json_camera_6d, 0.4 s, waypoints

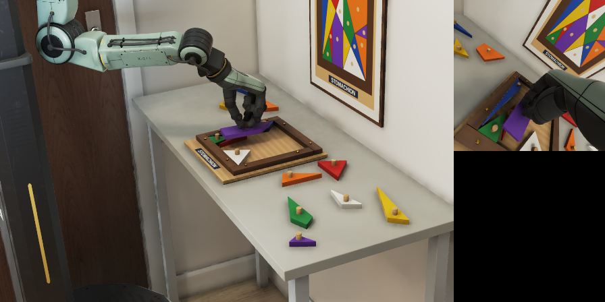R 46 -77 1916, 7 89 46, 89 -26 37, 1, tips 20 46 148, 31 65 150, 8 66 150, -14 51 67. Base. Camera 834, -6 -90 -43
{"arm": {"position": [0.046, -0.077, 1.916], "rotation": [-0.448, -0.381, 0.809, 0.891, -0.260, 0.371], "gripper": 0.001, "thumb": [0.020, 0.046, 0.148], "index": [0.031, 0.065, 0.150], "middle": [0.008, 0.066, 0.150], "ring": [-0.014, 0.051, 0.067]}, "base": [0.000, 0.000, 0.000]}

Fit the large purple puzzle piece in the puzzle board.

{"arm": {"position": [0.043, -0.072, 1.907], "rotation": [-0.521, -0.352, 0.778, 0.851, -0.289, 0.439], "gripper": 0.000, "thumb": [0.021, 0.053, 0.146], "index": [0.030, 0.062, 0.149], "middle": [0.008, 0.062, 0.148], "ring": [-0.014, 0.051, 0.067]}, "base": [0.000, 0.000, 0.000]}
